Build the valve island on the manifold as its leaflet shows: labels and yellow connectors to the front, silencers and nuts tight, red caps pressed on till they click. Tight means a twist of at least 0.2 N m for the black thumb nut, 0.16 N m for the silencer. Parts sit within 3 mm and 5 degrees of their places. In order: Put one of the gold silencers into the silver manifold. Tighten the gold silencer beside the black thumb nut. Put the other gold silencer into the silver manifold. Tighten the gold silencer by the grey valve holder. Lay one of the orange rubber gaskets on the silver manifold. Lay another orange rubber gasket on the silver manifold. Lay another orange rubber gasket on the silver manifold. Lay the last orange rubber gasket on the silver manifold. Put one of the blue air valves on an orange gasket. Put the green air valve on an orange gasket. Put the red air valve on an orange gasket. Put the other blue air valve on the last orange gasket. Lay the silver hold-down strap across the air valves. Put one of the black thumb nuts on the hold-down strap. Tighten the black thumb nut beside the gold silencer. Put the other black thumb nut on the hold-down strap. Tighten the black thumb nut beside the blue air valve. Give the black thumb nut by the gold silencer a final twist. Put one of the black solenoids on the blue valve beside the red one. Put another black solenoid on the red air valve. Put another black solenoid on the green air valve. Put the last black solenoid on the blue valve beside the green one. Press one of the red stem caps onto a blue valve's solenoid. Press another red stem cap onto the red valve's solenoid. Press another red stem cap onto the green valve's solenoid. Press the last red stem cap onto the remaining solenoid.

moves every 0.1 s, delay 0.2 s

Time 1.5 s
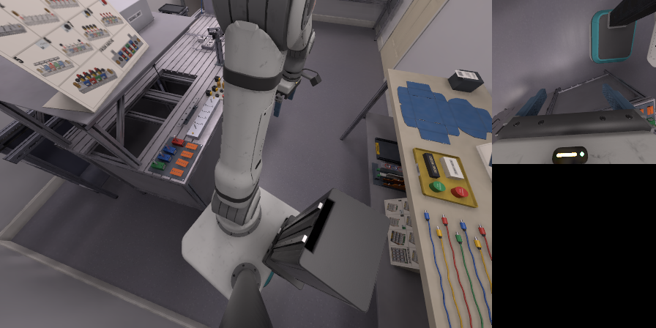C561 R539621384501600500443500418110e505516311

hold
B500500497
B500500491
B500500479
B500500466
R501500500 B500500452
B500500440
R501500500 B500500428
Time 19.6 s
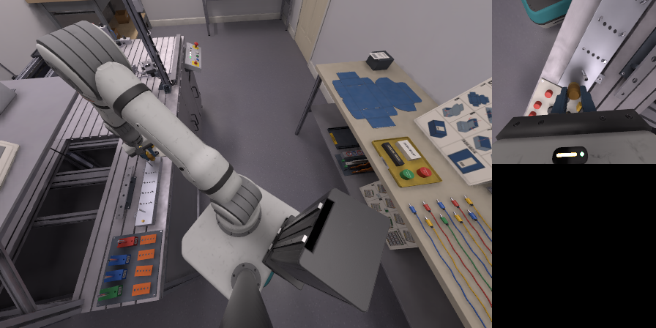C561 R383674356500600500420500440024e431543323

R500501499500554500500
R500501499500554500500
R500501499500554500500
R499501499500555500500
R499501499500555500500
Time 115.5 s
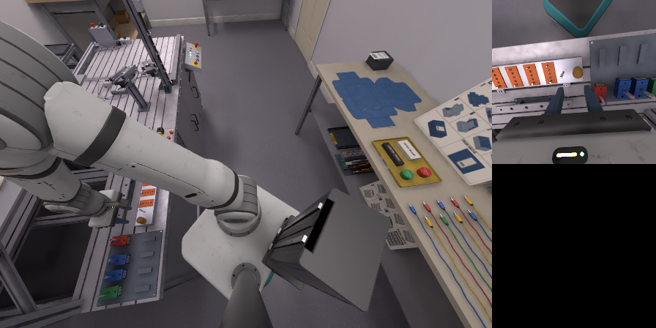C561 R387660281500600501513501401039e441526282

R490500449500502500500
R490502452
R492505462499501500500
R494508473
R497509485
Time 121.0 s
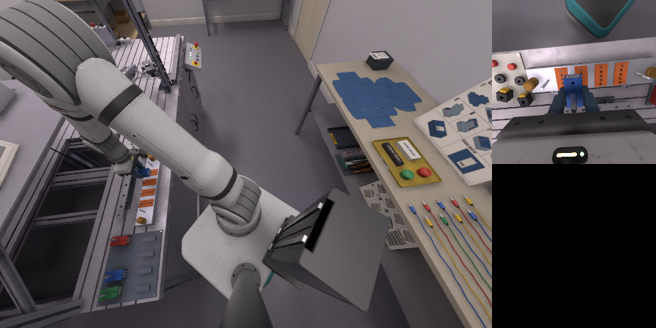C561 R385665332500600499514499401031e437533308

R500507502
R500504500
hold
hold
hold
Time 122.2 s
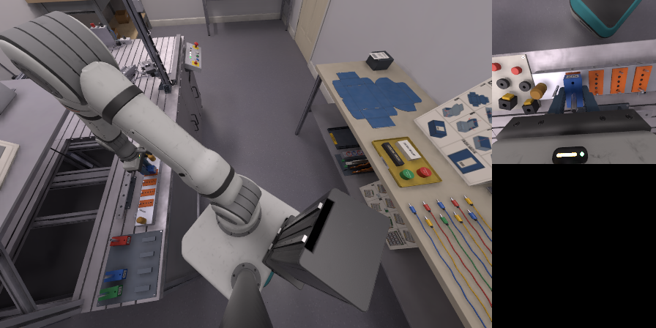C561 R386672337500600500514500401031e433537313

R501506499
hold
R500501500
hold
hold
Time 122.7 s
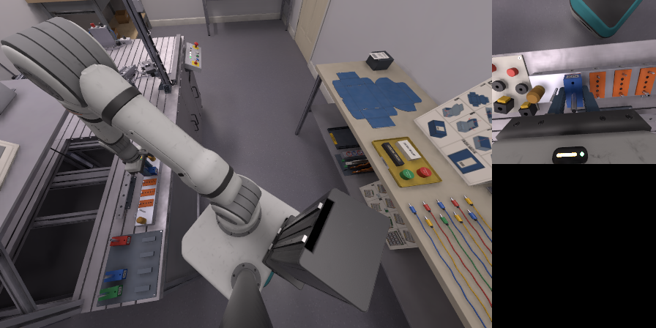C561 R385675337500600500514500401031e431539314

R500500500501500500514
R500500500501500500507
hold
hold
hold
hold
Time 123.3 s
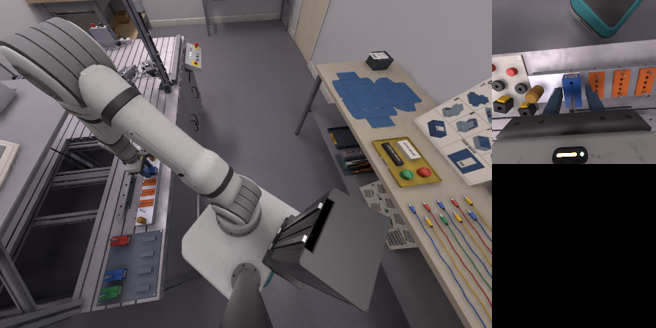C561 R385675337500600501514501401040e431539314

hold
hold
hold
R500491500
R500480499
R500466497
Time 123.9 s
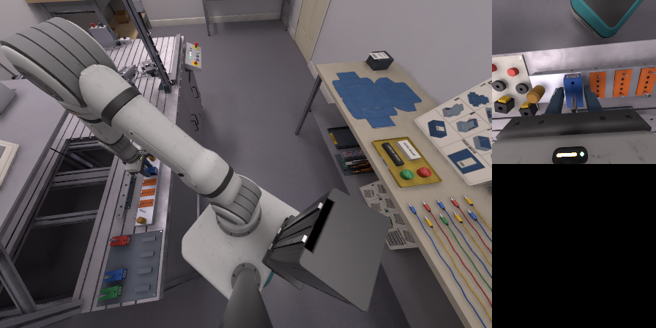C561 R386675337500600501514501401038e431539314

R500457492
R500458483499499500500
R500467474
R498482463
R498493455
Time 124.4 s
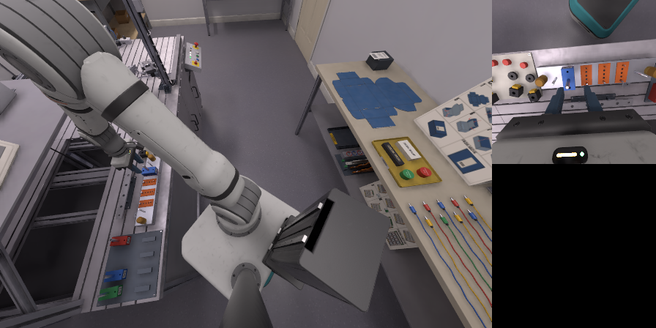C561 R385656332500600500515500401038e441529307

R498500449500499500500
R498502447
R498503446
R498504446
R498504446499499500500
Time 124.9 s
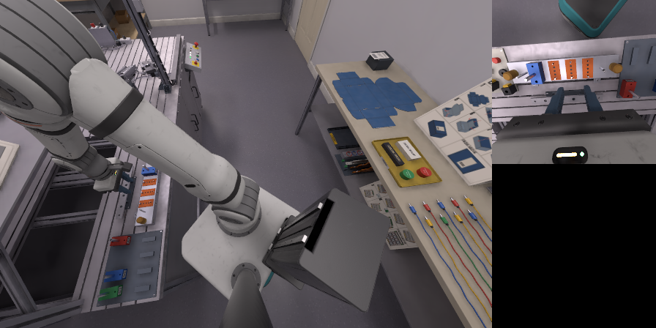C561 R384654307500600501516501401038e444525295

R498504446
R498504446500499500500
R498504446
R498504446499499500500
R498503446
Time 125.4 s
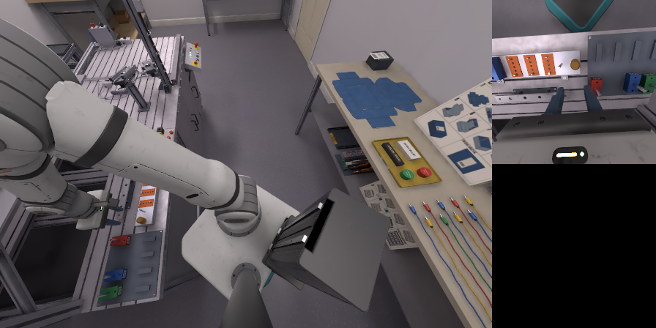C561 R383656279500600501517501402038e443525282

R498503446
R498504446500499500500
R497504447
R497504447499499500500
R498505447
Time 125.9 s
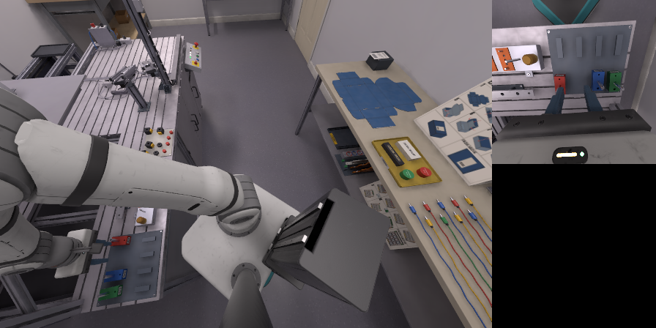C561 R382658250500600501519501402038e440528269

R499506449
R499508459
R499510470499499500500
R499510483
R499509492
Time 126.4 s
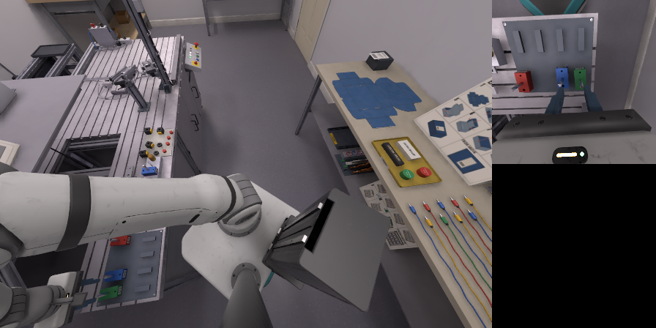C561 R381660227500600501519501402038e437534255

R499506498
R500504500
hold
hold
hold
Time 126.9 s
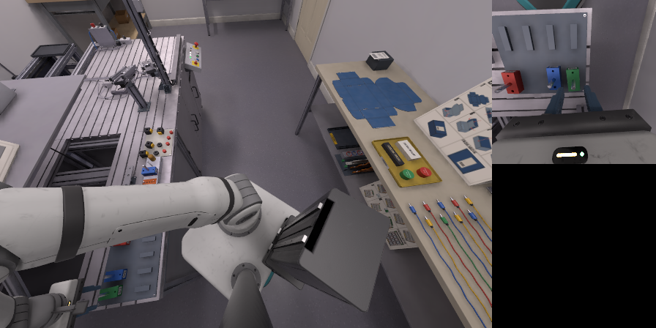C561 R381665222500600500520500402038e435537251

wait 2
R500507500
R499515500
R499524501
R499528501
R500527501
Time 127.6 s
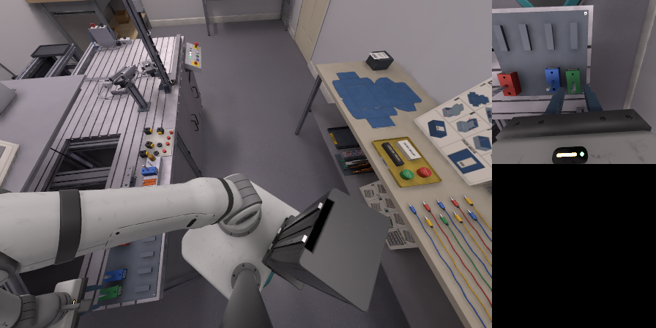C561 R380669222500600500520500402038e434538251

R500522500
R500515500
R500509500
R500505500
hold
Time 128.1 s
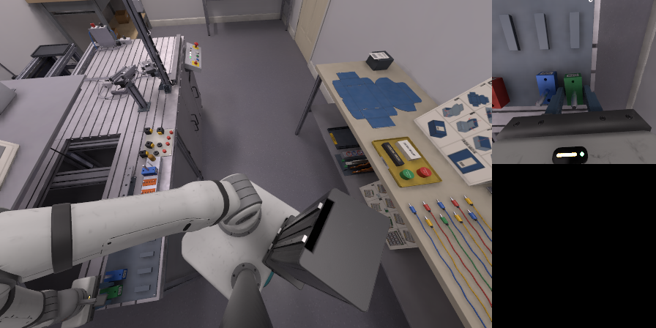C561 R380680222500600500520500402038e427545247

R500501500
R500500500500500500462
hold
hold
hold
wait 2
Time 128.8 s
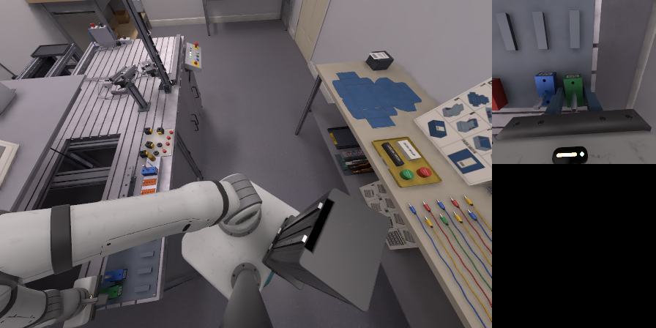C561 R380681222500600500520500402038e427546247

hold
hold
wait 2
R500491500
R500480501
R501466503
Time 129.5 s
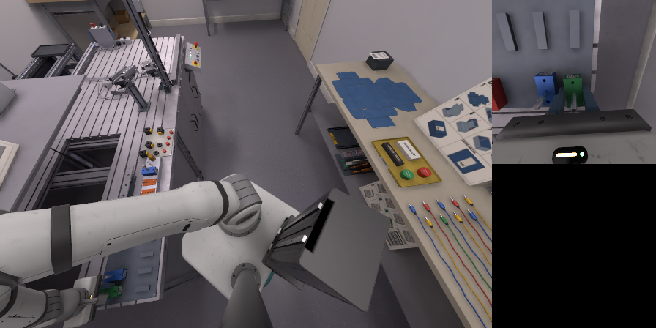C561 R380681222500600500520500402031e427546247

R501458508
R501458518
R501465529
R502476540500501499500
R503485548
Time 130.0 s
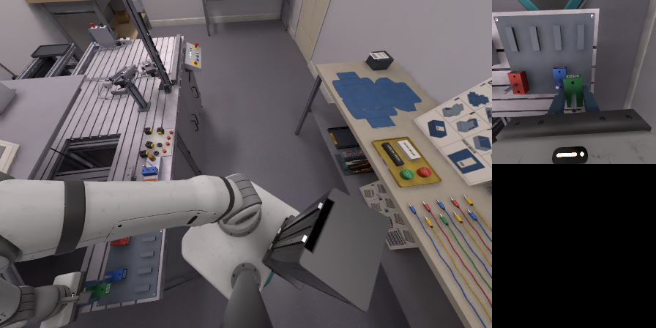C561 R381663227499600500520500402031e435536254

R504493553501501500500
R504498554
R503501554501501500500
R503502554
R503503554
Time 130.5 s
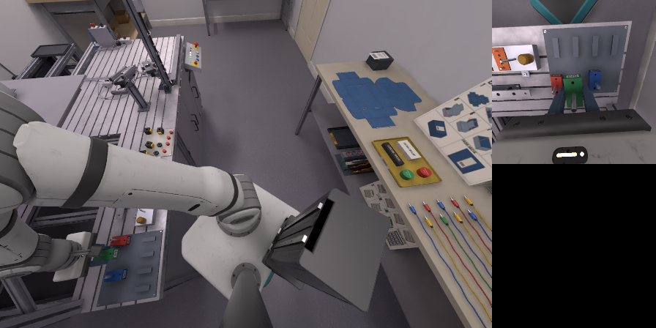C561 R382657251500600500519500402031e440528268

R503503554
R503503554501501500500
R503502554
R503503554500501500500
R503503554500501500500
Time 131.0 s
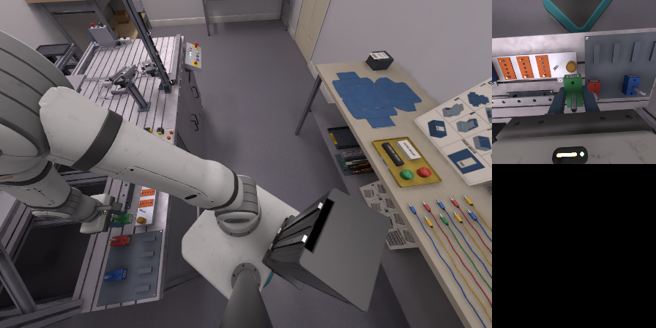C561 R384659282500600500517500401031e440527281

R503503554501501500500
R503503553
R503506552501501500500
R502510550
R501515538
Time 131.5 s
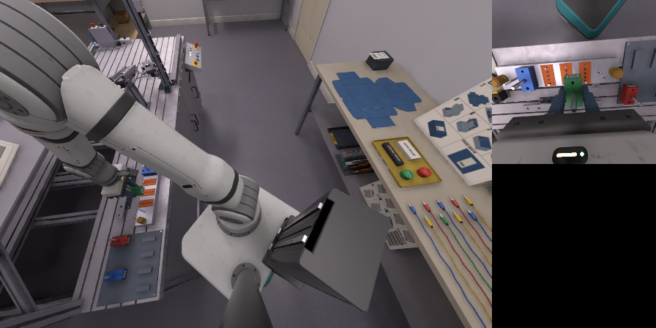C561 R386661310500600500516500401031e440528295

R501518524
R500516512
R500511505
R500506501
R500503500500501501500
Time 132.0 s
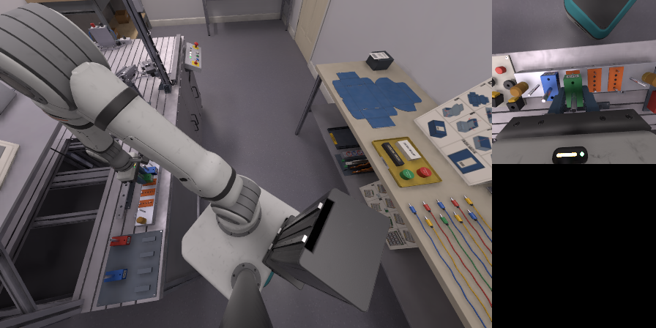C561 R387669325500600500515500401031e436533305

hold
R500500500500500500500
R500500499
hold
hold
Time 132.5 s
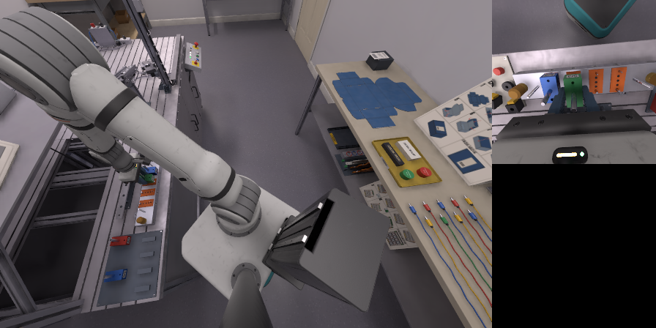C561 R387670325500600501515501401031e434534306

hold
R500501500
R501504500
R501505500
R500505500
R500505500
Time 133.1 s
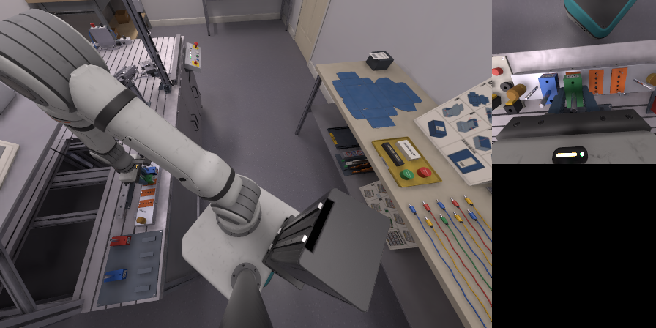C561 R387671325500600501515501401031e434534306

R500506500
R500505500
R500504500
hold
hold
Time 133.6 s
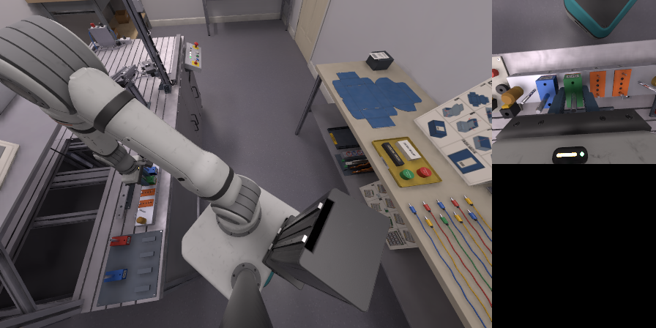C561 R387674325500600501515501401031e432536307

R500501499500500500514
R500501499500500500507
hold
hold
hold
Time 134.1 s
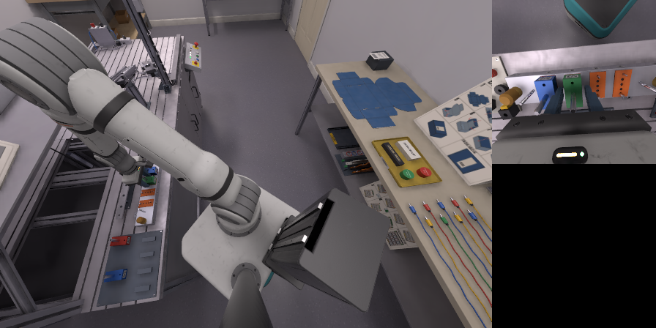C561 R387675325500600501515501401039e431536307

hold
R500489500
R500478500
R501464498
R500457494
R499461483
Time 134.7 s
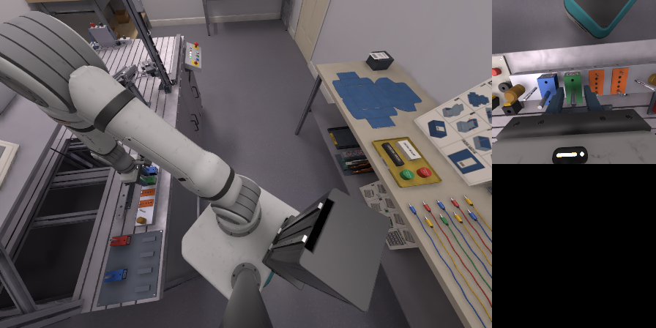C561 R387671325500600501515501401038e434534306

R498472471
R496487458
R495498449
R496504444499499500500
R496506444
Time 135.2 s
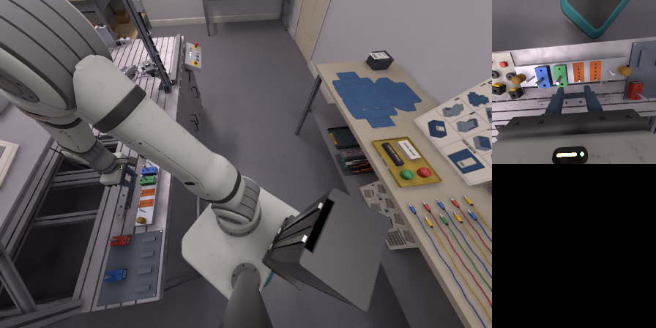C561 R386654313500600501515501401038e444525297

R496506444
R495507444500499500500
R495508444
R496508446
R496510454
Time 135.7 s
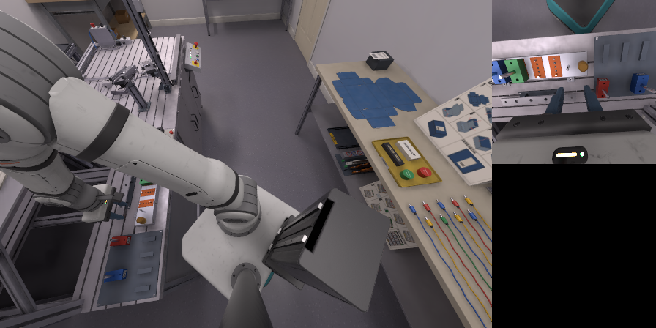C561 R383657284500600501516501401038e442526283

R497512465
R498513480
R499510491
R499507497
R500504499
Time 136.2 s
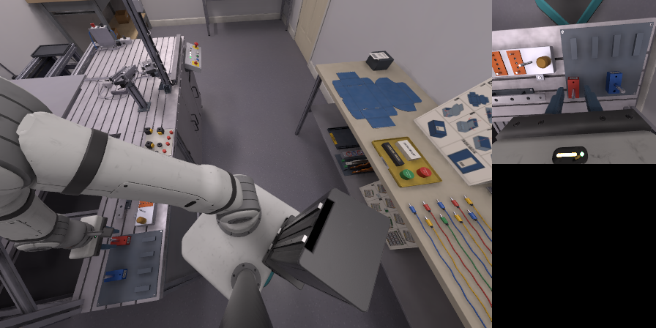C561 R382663263500600501516501401038e437530273

hold
R500500500
hold
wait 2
R496496501500501500500
R490492502500502500500
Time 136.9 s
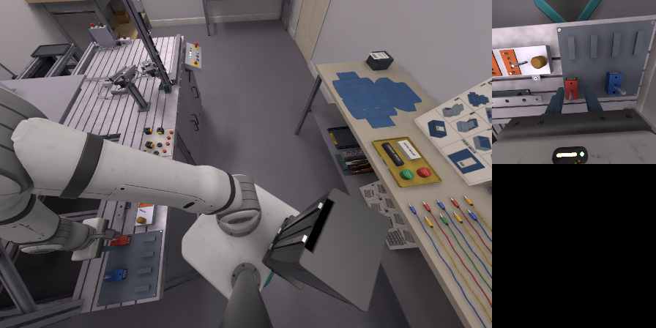C561 R382665262500600501516501401038e435531272

R484494502500504500500
R482499503500505500500
R487504502
R493505501500502500500
R498504500
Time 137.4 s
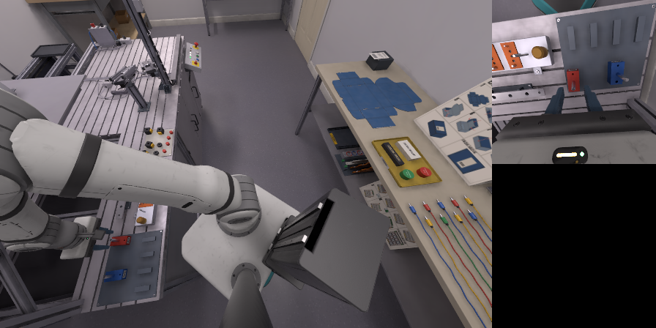C561 R375663263500600501511501401038e434532273

R499503500
hold
hold
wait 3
R500507500
R500515500
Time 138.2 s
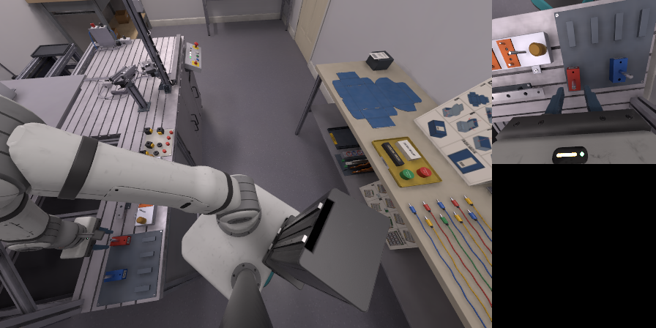C561 R374665263500600501510501400038e431534273

R501524501
R500528501
R501527501
R500521500
R500514500
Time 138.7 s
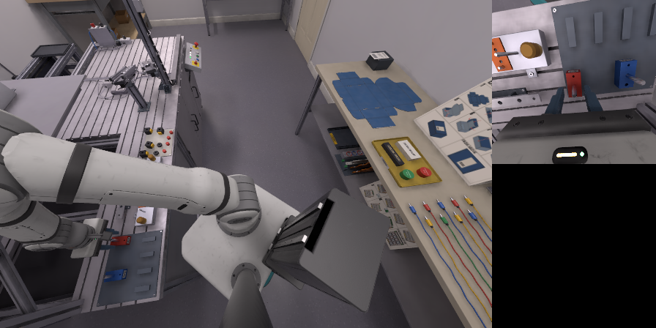C561 R374674263500600501510501400038e426538272

R500509500
R500505500
R501503500
hold
hold
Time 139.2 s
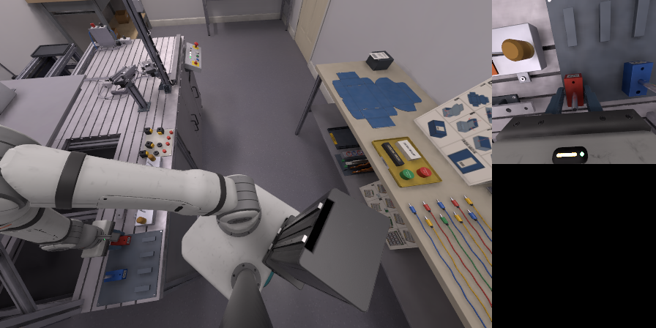C561 R374681263500600501510501400038e421543271

R500500500500500500462
hold
hold
hold
hold
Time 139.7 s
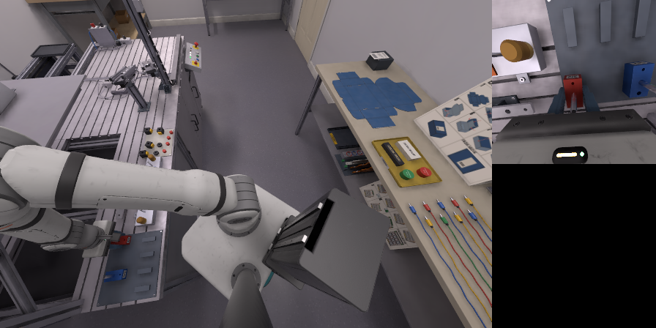C561 R374682263500600501510501400032e421543271

hold
R500491500
R500480502
R503468509
R505462517500499500500
R509464529
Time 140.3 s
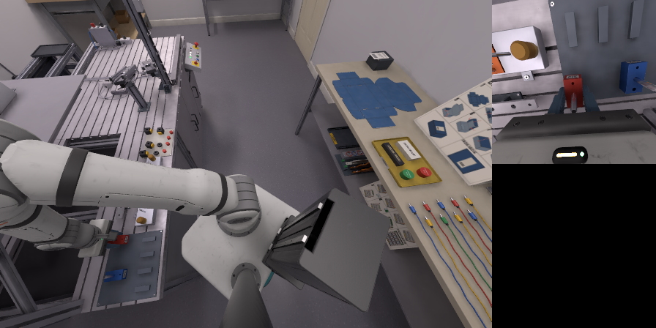C561 R374676264500600501510501400031e423541271

R512472540500499499500
R514482547500499499500
R514490550500499500500
R515496551500498500500
R515499551
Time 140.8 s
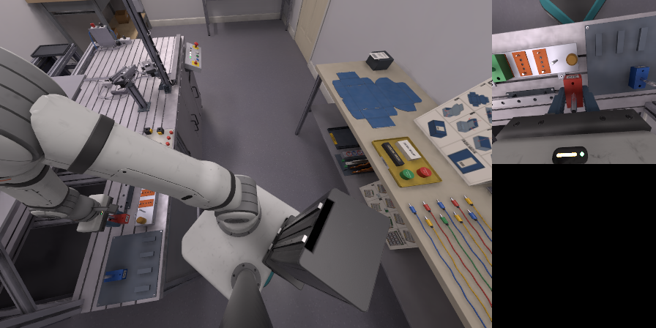C561 R380662283500600500512500401031e435530282

R515505550501499500500
R514509547501499500500
R511515536
R507518523501499500500
R503516511
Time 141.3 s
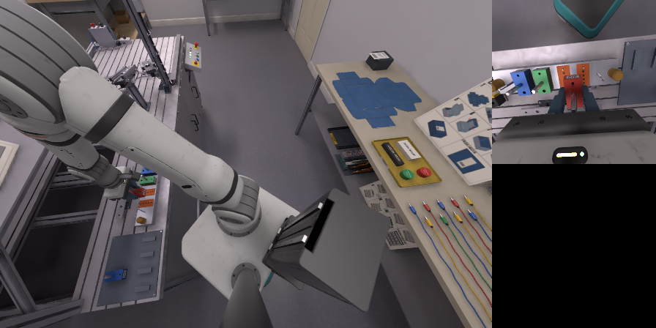C561 R387663306500600500514500401031e439528295

R501511504
R500506500
R500503499
hold
hold
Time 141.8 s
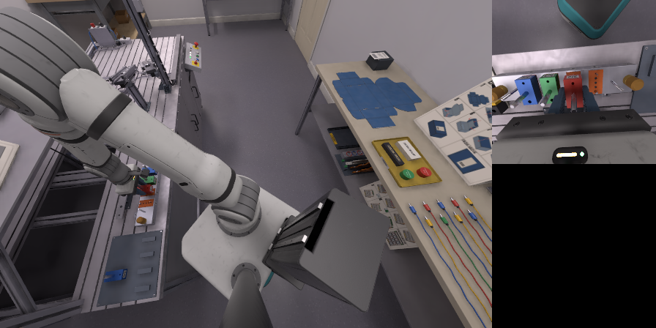C561 R389670313500600501515501401031e435532299

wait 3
R500502500
R500504500
R500505500
R500504500
R500505500
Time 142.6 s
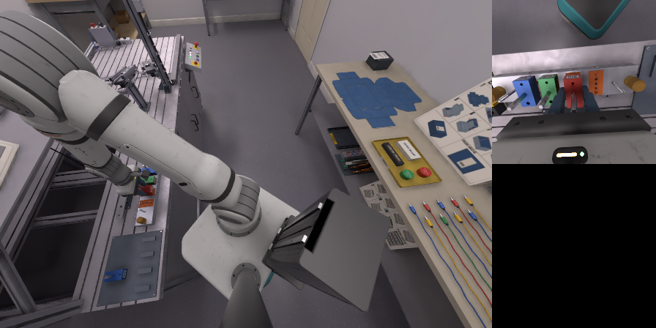C561 R389672313500600500515500401031e434532300

R500506500
R500506500
R500504500
R500502500
hold
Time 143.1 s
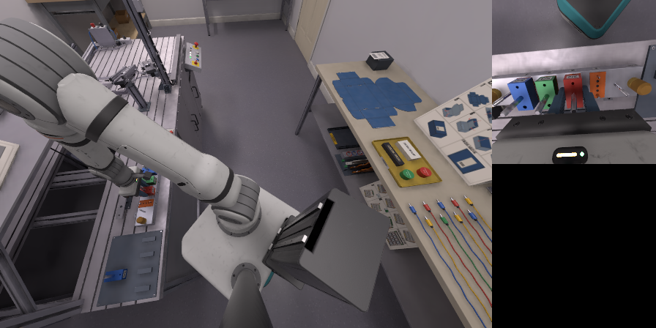C561 R389675313500600500515500401031e432534300

hold
R500501500500500500515
R500501500500500500507
hold
hold
hold
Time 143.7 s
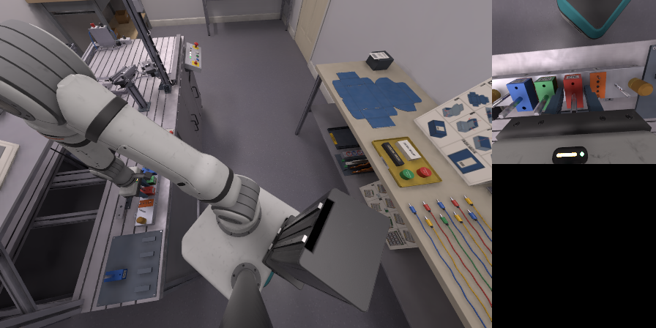C561 R389675313500600500515501401042e431535300

hold
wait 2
R500491500
R500480500
R500467499
R500459496
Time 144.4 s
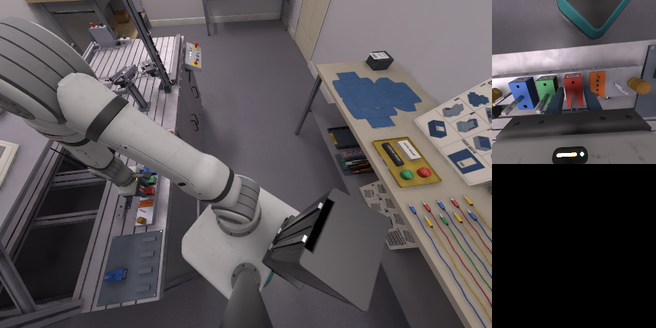C561 R389674313500600500515500401038e432534300

R499460486
R498469476
R496483463
R494494454
R494501449
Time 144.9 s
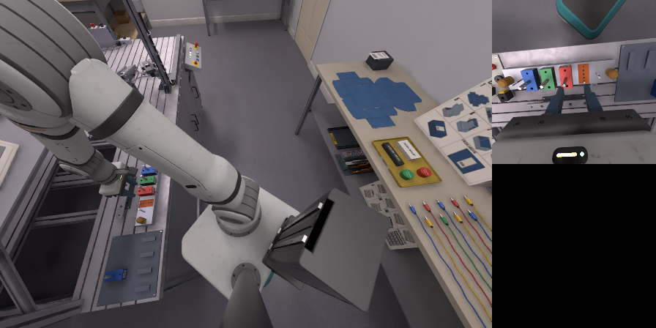C561 R388655305500600501514501401038e445525294

R494503448
R495505448
R494505447
R494505447
R494505447
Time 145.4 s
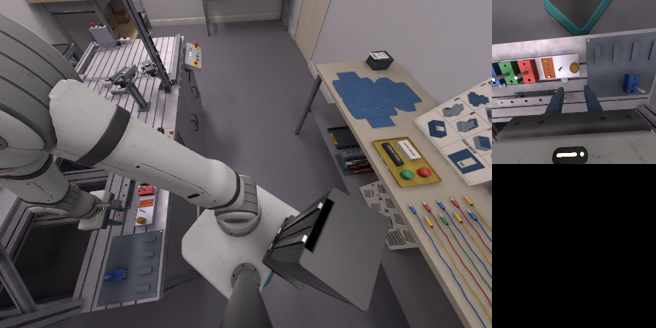C561 R385656278500600501514501401038e444525282

R494505448
R494505448
R494506448
R495507451
R496510461
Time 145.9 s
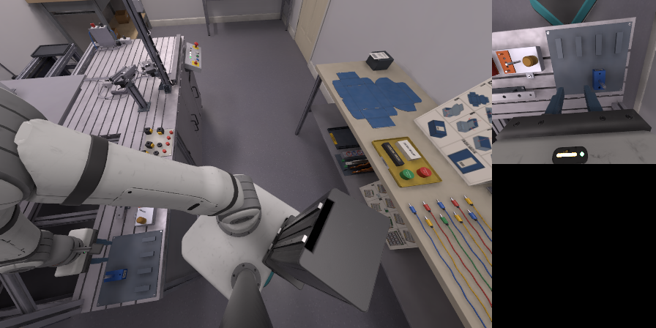C561 R382658251500600501514501401038e440528269

R497511472
R498511484
R499509493
R500506498
R500503500
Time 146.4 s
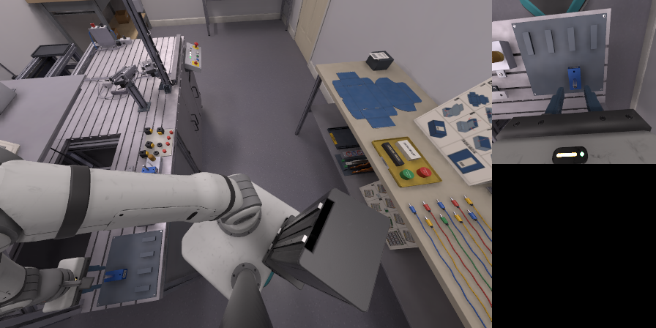C561 R380663235500600501514501401038e436534259

hold
hold
hold
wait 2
R500507500
R500515500
